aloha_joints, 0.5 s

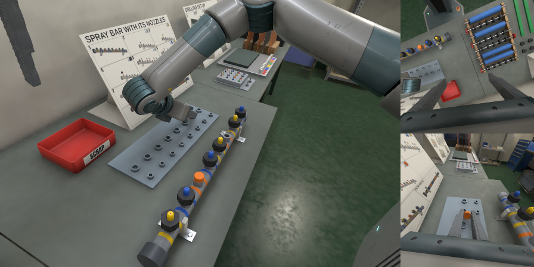R joints 105 10 -133 90 -94 101 158, 644 -263 48, 8 -81 -59, -100 -10 1, 21. L joints 125 37 -103 92 -62 98 -126, 594 222 319, 0 0 -100, 0 100 0, 128. Torso joints 563. Base. Camera 243 244 470, 45 -65 -61, -77 -63 10
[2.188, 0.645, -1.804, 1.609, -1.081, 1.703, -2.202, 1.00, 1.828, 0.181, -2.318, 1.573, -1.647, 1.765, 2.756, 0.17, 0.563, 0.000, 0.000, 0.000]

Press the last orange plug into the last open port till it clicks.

[2.188, 0.645, -1.804, 1.609, -1.081, 1.703, -2.202, 1.00, 2.004, 0.364, -2.163, 1.675, -1.520, 1.722, 2.400, 0.00, 0.563, 0.000, 0.000, 0.000]
